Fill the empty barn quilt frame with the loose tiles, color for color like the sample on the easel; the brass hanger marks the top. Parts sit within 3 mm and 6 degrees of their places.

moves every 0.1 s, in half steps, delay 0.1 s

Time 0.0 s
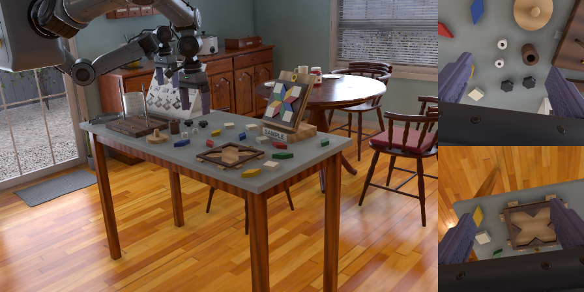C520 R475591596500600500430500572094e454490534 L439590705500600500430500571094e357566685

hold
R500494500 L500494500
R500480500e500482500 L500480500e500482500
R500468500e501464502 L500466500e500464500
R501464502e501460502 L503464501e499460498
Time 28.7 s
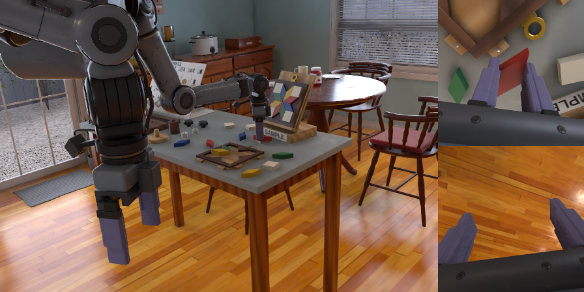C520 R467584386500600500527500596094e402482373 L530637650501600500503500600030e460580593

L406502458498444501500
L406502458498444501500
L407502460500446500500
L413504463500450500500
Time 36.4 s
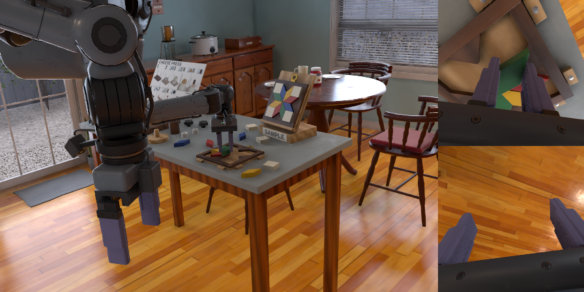C520 R467584386500600500527500596094e402482373 L498640627500600500400500502030e427585572

L500520500
L499520498
L498514501
L498512501
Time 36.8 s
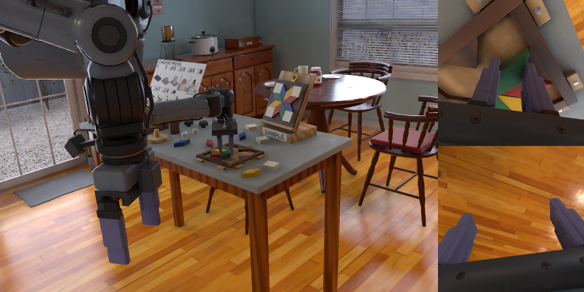C520 R467584386500600500527500596094e402482373 L498643627500600500400500502030e429585571

L498510501
hold
hold
hold
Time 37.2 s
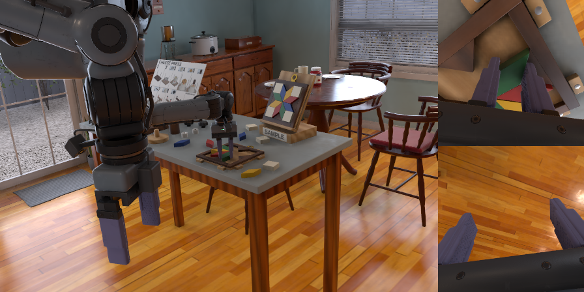C520 R467584386500600500527500596094e402482373 L498646627500600500400500502030e429585570

L500500500500500500510
L500500500500500500507
hold
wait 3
L498490501
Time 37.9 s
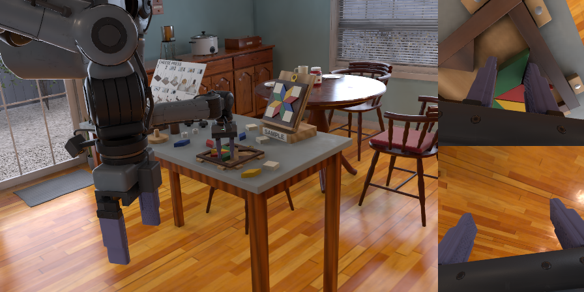C520 R467584386500600500527500596094e402482373 L498646627500600500400500502037e429585570

L494474506
L481470524500506500506
L461480549500514500500
L445488570500518500500
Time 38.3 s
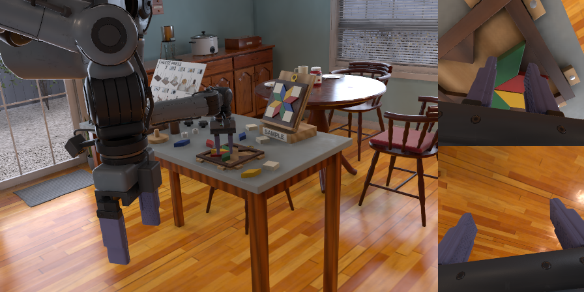C520 R467584386500600500527500596094e402482373 L496641630500600500400500503037e428585571

L438496578498520501500
L436500582500522500500
L434500583501522502500
L433498581501522502500
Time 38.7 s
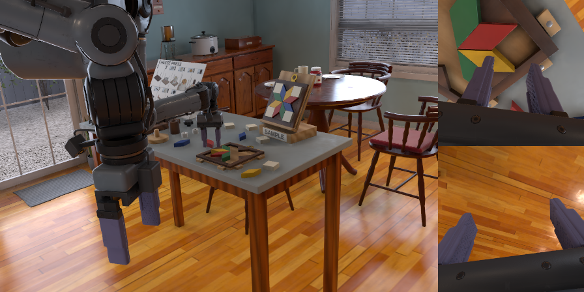C520 R467584386500600500527500596094e402482373 L482640646501600500402501519043e432585571

L434498583500522500500
L434500583500522500500
L434500583503522501500
L437500581503520501500
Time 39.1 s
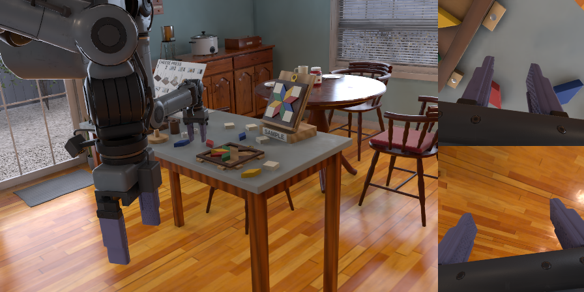C520 R467584386500600500527500596094e402482373 L467640664500600499406501535043e438585579

L442502576501520502500
L451504564501516502500
L462506546500512500500
L476506527500508500500
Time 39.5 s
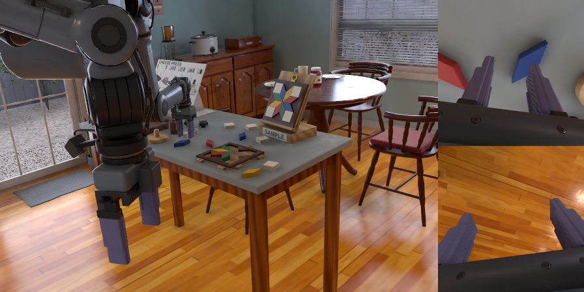C520 R467584386500600500527500596094e402482373 L456640679500600500412500548043e440584591

hold
hold
hold
hold
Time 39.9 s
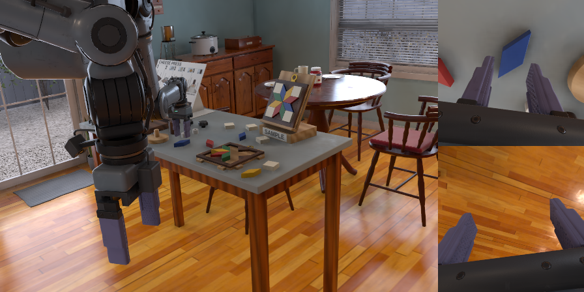C520 R467584386500600500527500596094e402482373 L452641684500600500415500552043e440583594

L499514503
L500528504
L499530503
L500524500500502500460
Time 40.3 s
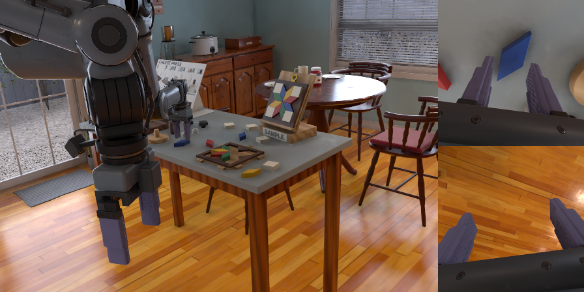C520 R467584386500600500527500596094e402482373 L451644684500600500414500552043e440583595

L500514500502502499460
L500506500500500500460
hold
L500500500500500500469
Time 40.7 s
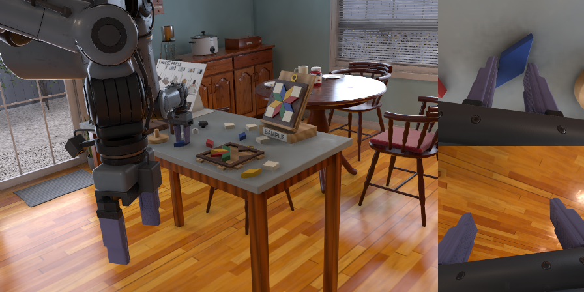C520 R467584386500600500527500596094e402482373 L451648684500600500415500552031e440583595

hold
L500496500
L502480499
L504462495500504500500
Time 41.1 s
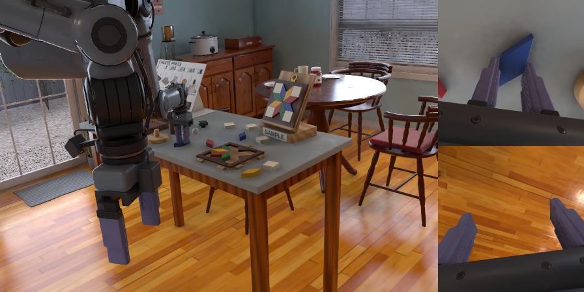C520 R467584386500600500527500596094e402482373 L451648684500600500415500552030e440583595

L521456477500520500500
L542458456500538500500
L560472439500554500500
L569486430500564500500
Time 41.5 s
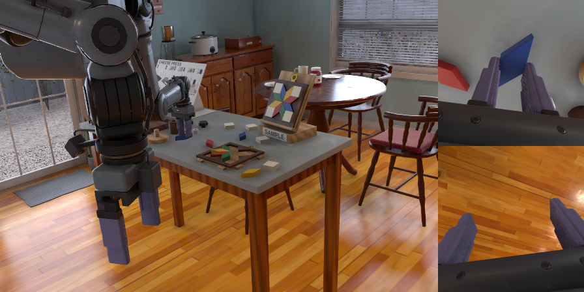C520 R467584386500600500527500596094e402482373 L456639680500600500424500565030e440584590

L571496426498568501500
L573500425498568501500
L573500425499568498500
L575500424499568498500
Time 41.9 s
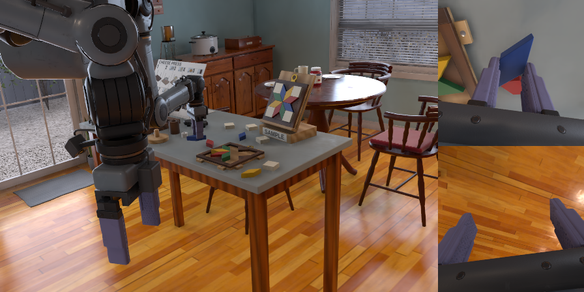C520 R467584386500600500527500596094e402482373 L472637664499600500465499594030e440585579

L575502424499568498500
L573500425500570500500
L573500425500568500500
L571500426498566501500
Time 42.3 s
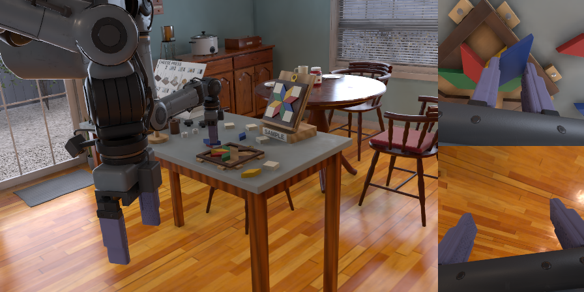C520 R467584386500600500527500596094e402482373 L488637647500600501518499598030e440585572

L567504431497564499500
L561506436499558498500
L544512452500542500500
L529516470500526500500
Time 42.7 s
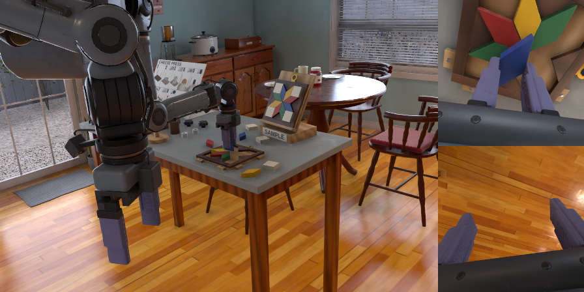C520 R467584386500600500527500596094e402482373 L503637631500600500562500578030e440585570

L514510488499512498500
hold
hold
L499510503500500500500
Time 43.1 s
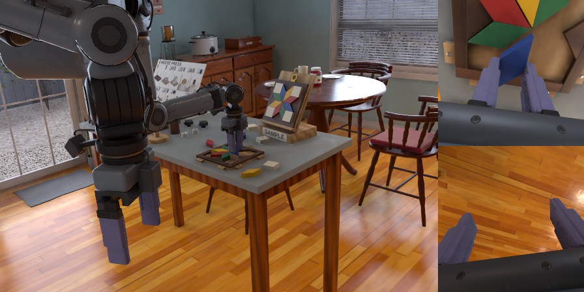C520 R467584386500600500527500596094e402482373 L507640627500600500571500570030e440585570

L498520501
L496518500
L496512500
L498510501
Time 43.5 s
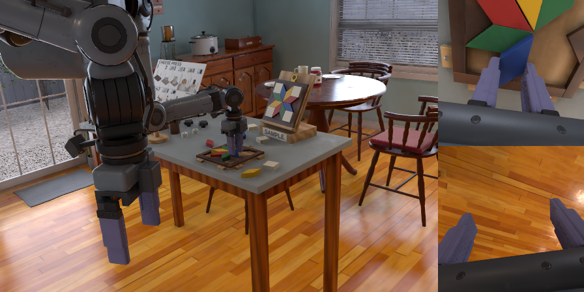C520 R467584386500600500527500596094e402482373 L507643628500600500571500570030e439585572

L498512501
L501512502
L501510502
hold
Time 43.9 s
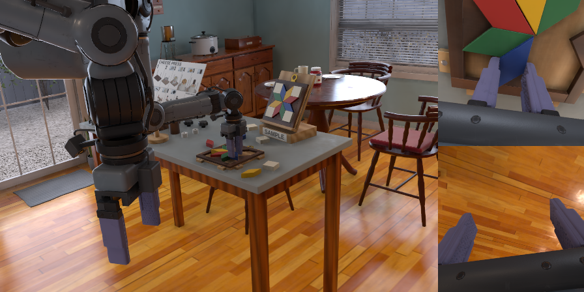C520 R467584386500600500527500596094e402482373 L507645628500600500571500570030e438585573

hold
hold
L502500499500502500510
L502500499500502500507
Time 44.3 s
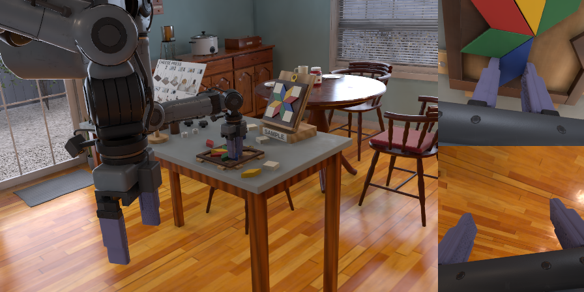C520 R467584386500600500527500596094e402482373 L507646628500600500571500570030e438585573

hold
hold
L497492504
L493474508
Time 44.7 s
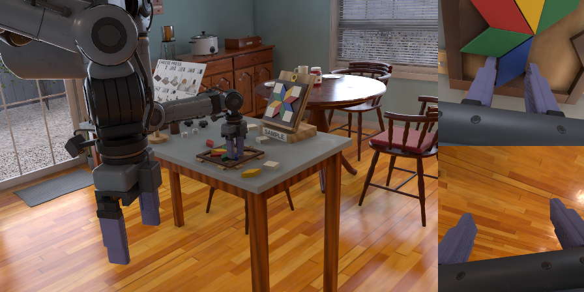C520 R467584386500600500527500596094e402482373 L507646628500600500572500569037e438585573

L486468528500502500506
L470478560
L455488584500504500500
L450496594500506500500
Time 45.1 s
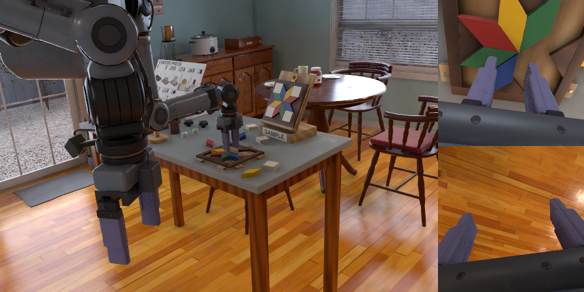C520 R467584386500600500527500596094e402482373 L503641635500600500573500569037e441585572

L450500596501506502500
L449498597501506502500
L450498594500506500500
L452502591500504500500
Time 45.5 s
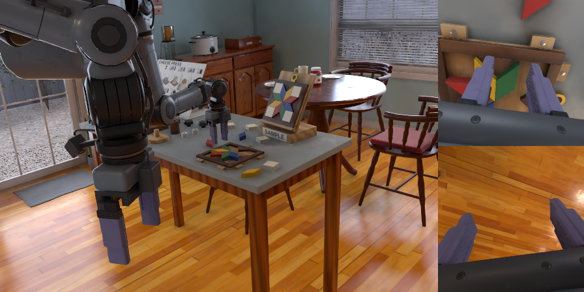C520 R467584386500600500527500596094e402482373 L490640659500600500576500565043e446585582

L460504577501504502500
L469506556
L482506533502502499500
L493504513
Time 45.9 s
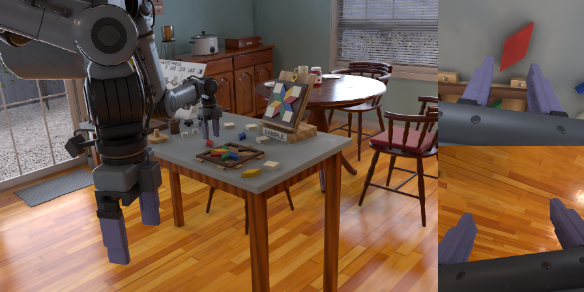C520 R467584386500600500527500596094e402482373 L482641673500600499578500563043e447583594

hold
L500500500
hold
L500508500
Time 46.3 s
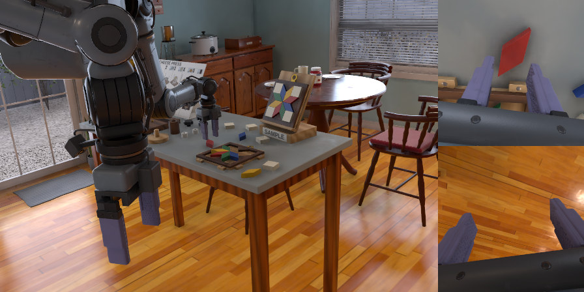C520 R467584386500600500527500596094e402482373 L482641674500600500578500563043e446582595

L500522500
L501528502
L501526502
L500520500500500500460
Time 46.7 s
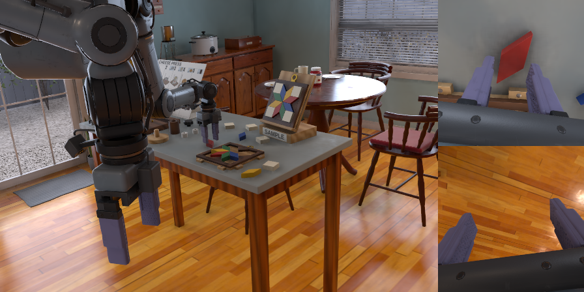C520 R467584386500600500527500596094e402482373 L482646675500600500578500563043e444582597

L499510498500500500460
L500502500500500500460
L500500500500500500460
hold
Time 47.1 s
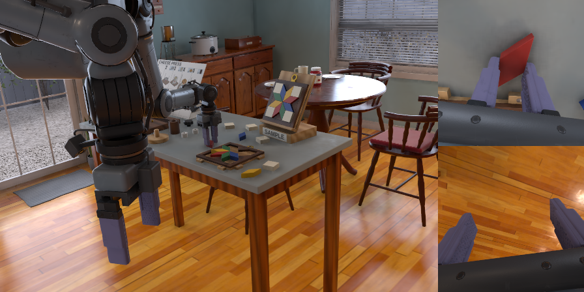C520 R467584386500600500527500596094e402482373 L482648675500600500578500563031e443582597

hold
L500490500
L500474500
L510460490500494500500
L525454470500482500500
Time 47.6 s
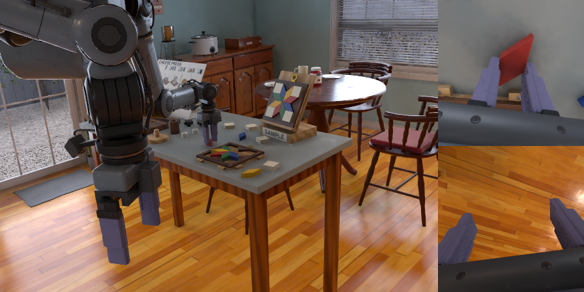C520 R467584386500600500527500596094e402482373 L482645675500600500578500563030e444582597

L539462451498468501500
L549478436498458501500
L557490429500454500500
L559498426500452500500
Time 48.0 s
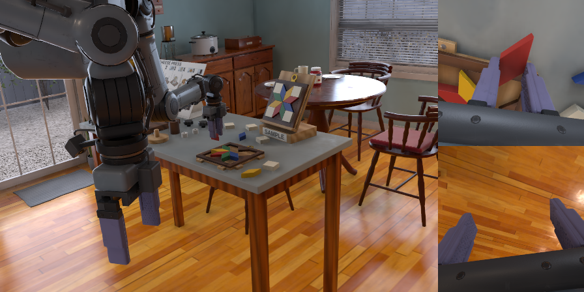C520 R467584386500600500527500596094e402482373 L488638667500600500566500576030e448584587

L561500425500452500500
L559500426500452500500
L556502428499454498500
L552504432499458498500
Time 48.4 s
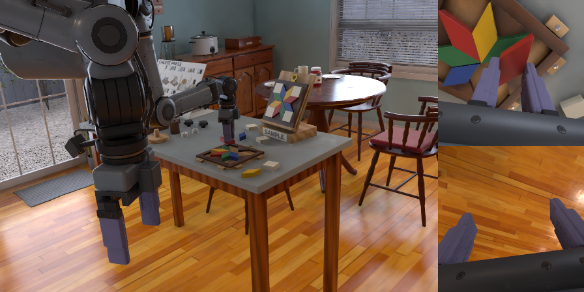C520 R467584386500600500527500596094e402482373 L503637648500600501529500596030e445585580

L543510446500466500500
L531514465498476501500
L517512481497486499500
L507506492
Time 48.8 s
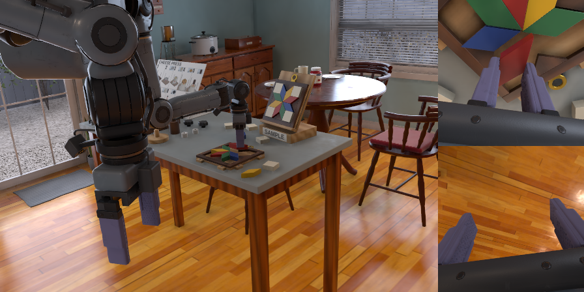C520 R467584386500600500527500596094e402482373 L513639636499600500503500600030e444585579

hold
hold
hold
L500504500
L502508499
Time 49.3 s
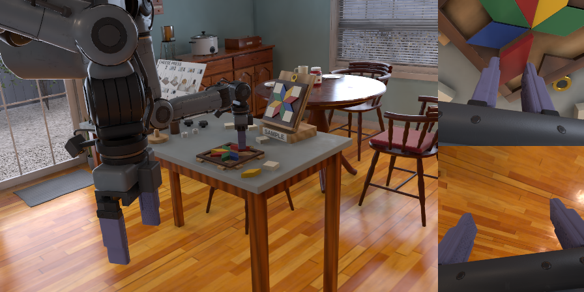C520 R467584386500600500527500596094e402482373 L513640635500600499501501600030e444585578

L502512499
L500512500
L498510501
L497508499
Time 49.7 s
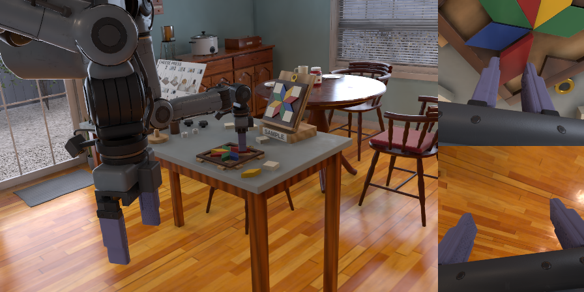C520 R467584386500600500527500596094e402482373 L514642635500600499501501600030e444585578

L497510499
L497514499
L500514500
L500510500
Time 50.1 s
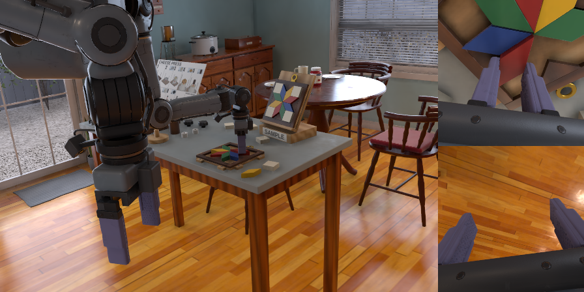C520 R467584386500600500527500596094e402482373 L513644635500600499501501600030e443585579

hold
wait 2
L500500500500500500510
L499500498500500500507
hold
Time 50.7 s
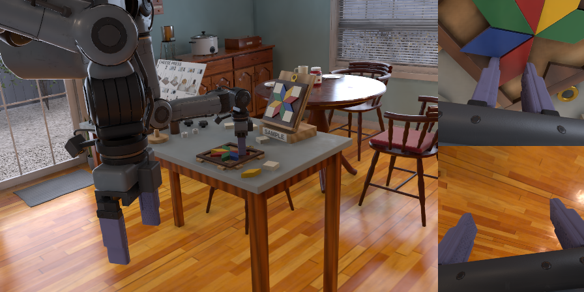C520 R467584386500600500527500596094e402482373 L513646635500600499501501600030e443585579

L502500499
hold
hold
L499492498
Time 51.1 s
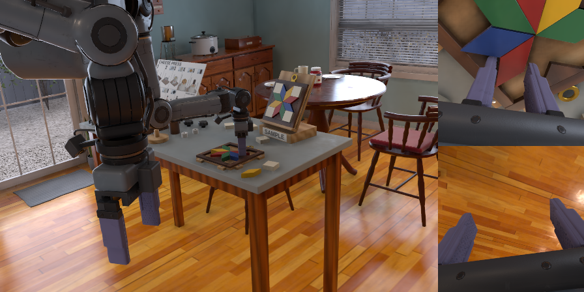C520 R467584386500600500527500596094e402482373 L513646635500600500501500600037e443585579

L501476497500498500500
L504472479500486500506
L510478451500470500500
L511488425501456502500
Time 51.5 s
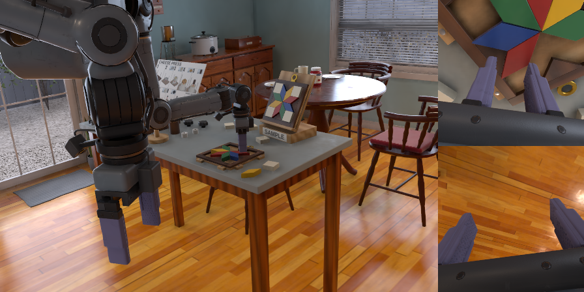C520 R467584386500600500527500596094e402482373 L514642633500600500496500600037e443585577

L514494414500448500500
L517498411500446500500
L517500408500444500500
L516500413500446500500
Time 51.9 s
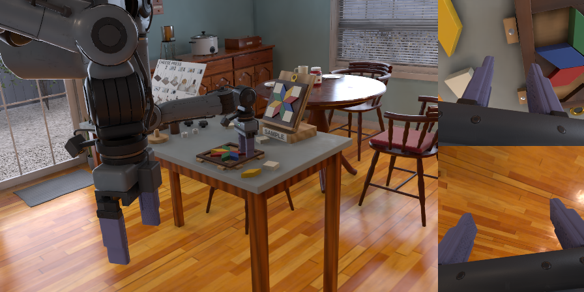C520 R467584386500600500527500596094e402482373 L518640612500600501455499589043e436586574

L514502419497450499500
L513506433497460499500
L510508451500470500500
L505506472500482500500
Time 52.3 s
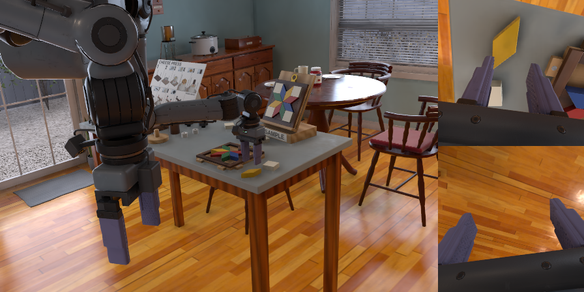C520 R467584386500600500527500596094e402482373 L520640597500600500429500571043e433585575

L502504487
hold
L500500500500500500500
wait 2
L500512500
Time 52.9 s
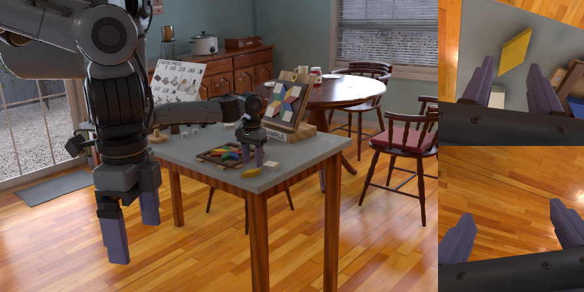C520 R467584386500600500527500596094e402482373 L521641594500600500424500565043e433585576

L497526499
L497530499
L498524501
L501514502
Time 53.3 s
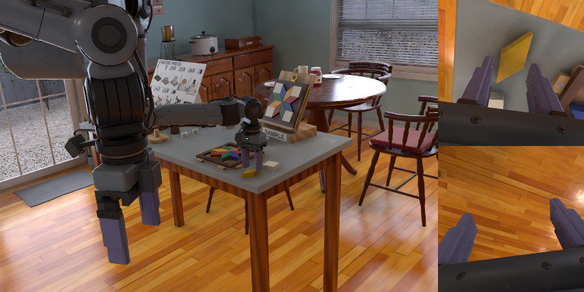C520 R467584386500600500527500596094e402482373 L521646593500600500424500565043e433585575

hold
hold
L500500500500500500460
L500500500500500500460
L500500500500500500460
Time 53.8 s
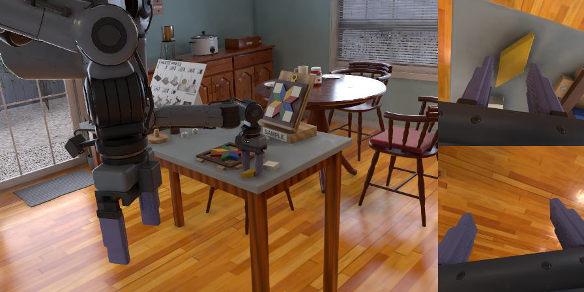C520 R467584386500600500527500596094e402482373 L521648594500600500424500565043e433585574

L500500500500500500460
L500500500500500500469
hold
L500496500
L500482500
